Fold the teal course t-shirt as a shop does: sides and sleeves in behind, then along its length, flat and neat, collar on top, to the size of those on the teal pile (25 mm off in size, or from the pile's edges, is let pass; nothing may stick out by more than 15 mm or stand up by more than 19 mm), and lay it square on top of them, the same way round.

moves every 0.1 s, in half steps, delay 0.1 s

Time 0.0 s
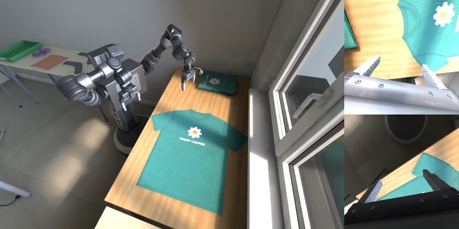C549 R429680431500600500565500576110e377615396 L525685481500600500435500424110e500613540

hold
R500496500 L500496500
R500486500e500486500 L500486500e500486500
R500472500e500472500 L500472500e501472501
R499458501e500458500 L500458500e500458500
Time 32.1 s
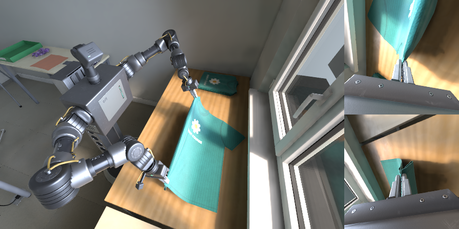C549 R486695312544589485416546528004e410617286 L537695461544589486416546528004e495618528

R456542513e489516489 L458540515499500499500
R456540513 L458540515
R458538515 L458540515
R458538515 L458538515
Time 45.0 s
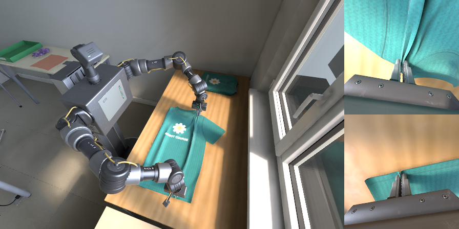C549 R497741309501600500405501532004e441644302 L546741458500600500405500531007e509642498

R494496500 L494496503
R490488502 L493488504
R489480503 L492480506
R486472503e493472496 L487470504
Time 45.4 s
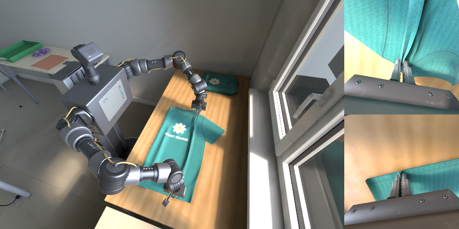C549 R496739309501600500405501532004e440643302 L545739458500600500405500531007e509641499

R483466503e489470492 L485466507
R479458505 L482460507
R476456505 L478456512
R473452507 L475450512
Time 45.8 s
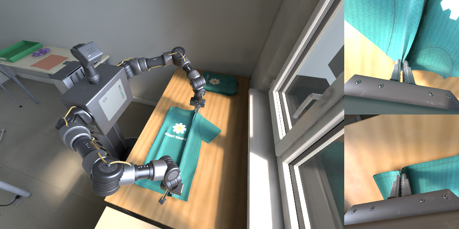C549 R492732310501600500405501532004e437637299 L542732460500600500405500531007e508636503

R470448508 L472448512
R470448510500500503500 L470448510
R469450509 L470450510
R469452512501500504500 L469452512501500504500
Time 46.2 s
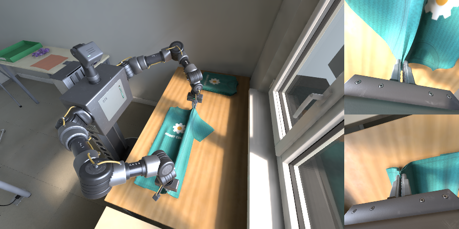C549 R486722312500600500405500532004e432631296 L536721462500600500405500531007e505629509

R468452510503500506500 L468452510
R468454510502500507500e482464499 L468452510502500507500
R466454512502500507500e483456503 L466456512503502508500
R465454510503500508500e483452506 L466456512503500508500e485460504
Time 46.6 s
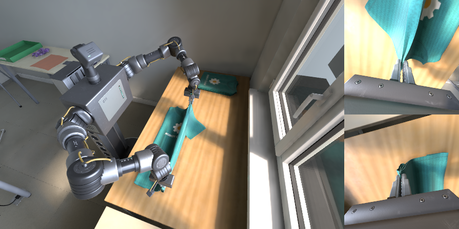C549 R480712314497600501405497532004e428624294 L529712464497600501405497532007e503624514

R465456510503500508500e482458505 L466456512503500508500e482450505
R463458512503500508500e482466502 L463456512503500508500e482458507
R463458512503500508500e480464503 L462458513503500508500e483468512
R463458512503500508500e477458506 L462460513502500507500e480464512
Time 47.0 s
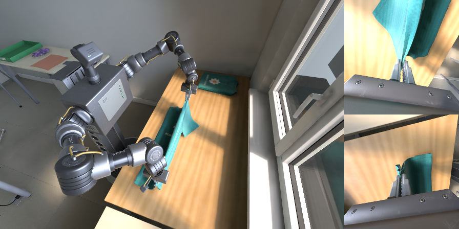C549 R473703316492600503406491532004e424616294 L522703467492600503405491531007e499615515

R462458513502500507500e476460505 L463458515502500507500e476458510
R459460513502500507500e476468502 L461458515503500506500e479462510
R459462513502500507500e475466503 L459460513504500507500e480472512
R459462513502500507500e472460506 L456462513503500508500e480476514
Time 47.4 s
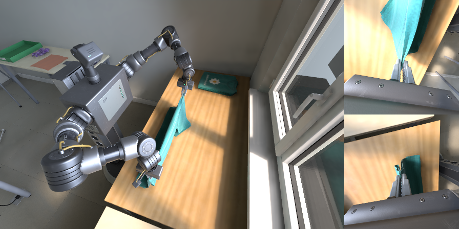C549 R465695319487599504406487532004e419608295 L514694469488599504406487531007e495608518

R458462515502500507500e470464505 L458464515502500507500e476470516
R454466516503500506500e470474499 L456468516503500506500e472464515
R454470516503500506500 L454470516503500506500e473470516
R454474513503500506500 L454472513503500506500e478480520
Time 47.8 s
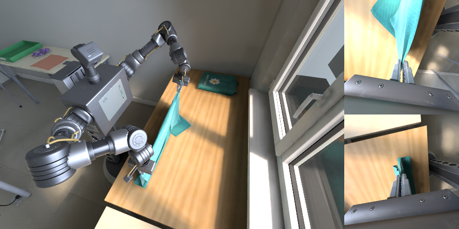C549 R456687322484598505407483532004e412601295 L505688472484598506407483531007e490602521

R459478513503500506500 L459476513501500504500e482488522
R463482512501500504500 L463482515501500504500e485492519
R466484512 L468486513501500504500e486494517
R472488509500500503500 L472488509e489494514
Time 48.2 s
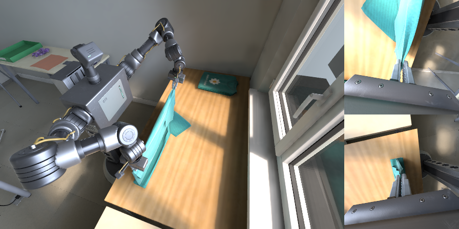C549 R448683325481598507407480531004e407599294 L497683475481598507407480531007e486599526

R476492507e486486503 L477490506500502503500e490496510
R483494506e489482509 L483494506
R490494504500500503500e492484509 L489498506500500503500
R496496501e496492504 L494498503
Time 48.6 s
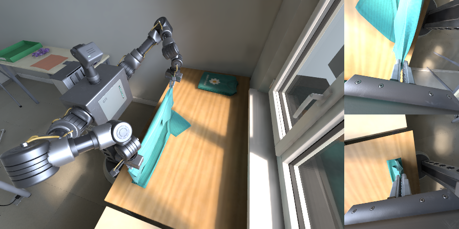C549 R443681326480598507407479531004e403596294 L493681476480598507407479531007e484598528

Re499496501
hold
hold
hold
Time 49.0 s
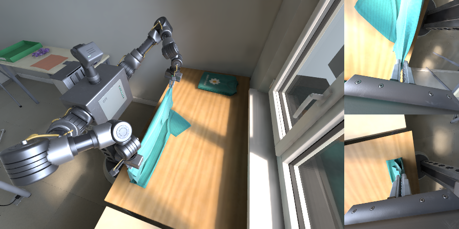C549 R443681326479598507408478531004e403595295 L493681477479598507407478531007e483598529

hold
hold
hold
hold
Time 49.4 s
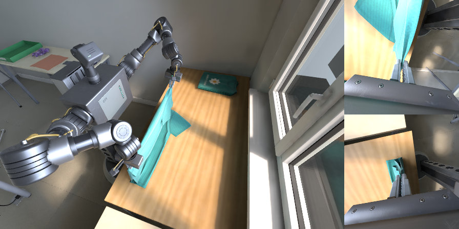C549 R443681326479598507408478531004e403595295 L493681477479598507407478531007e483598529

hold
hold
hold
hold
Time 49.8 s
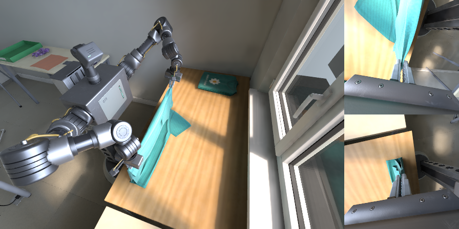C549 R443681326479598507408478531004e403595295 L493681477479598507407478531007e483598529

hold
hold
hold
hold
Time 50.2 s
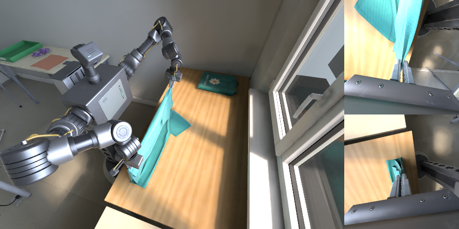C549 R443681326479598507408478531004e403595295 L493681477479598507407478531007e483598529

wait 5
R494500503 L496500501
R487500504 L490498504501502501500
R479498507 L483498506
R472498509500502503500 L479498507501502504500
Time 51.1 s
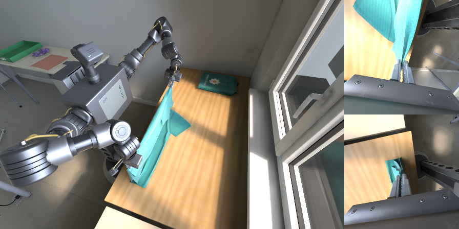C549 R441681327479598507408478531004e402595295 L491681477479597507408478532007e483598529

R468498510501504504500 L476498507500504506500
R465498510 L479498507502504507500
R466498512501502504500 L485500504502504507500
R468500510502502507500 L493504502503502508500
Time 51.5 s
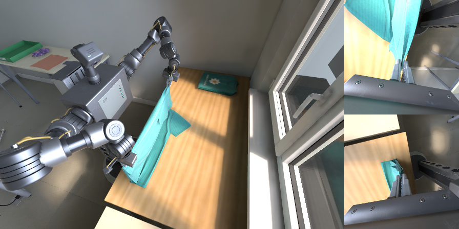C549 R435681329478597508409476533004e398596293 L487681479475597508409474533007e483598530

R479502507502502507500 L507512498503500508500
R492504503502502507500 L520522494503500508500
R508512497503500508500 L528532491502500507500
R521524493503500508500 L532536490503500506500
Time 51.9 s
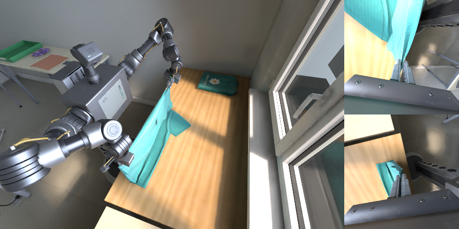C549 R431681330473596509410472534004e397596292 L489684478470595510411469533007e485599527

R531534488502500507500 L532536490501500504500
R535538487502500507500e547516509 L531534491501500504500
R532538490502500507500e545516511 L527534493501500504500
R530536490501500504500e540518508 L525532491501500504500
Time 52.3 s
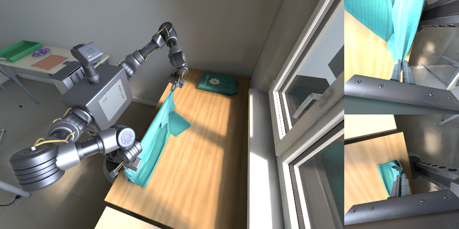C549 R437688328468594511412466533004e406599293 L495691476467594511412465533006e491604522

R528536491501500504500e537518508 L524532493501500504500
R527536490501500504500e535520507 L524532493501500504500
R525536491501500504500 L524534493
R525536491501500504500 L525536491503500503500
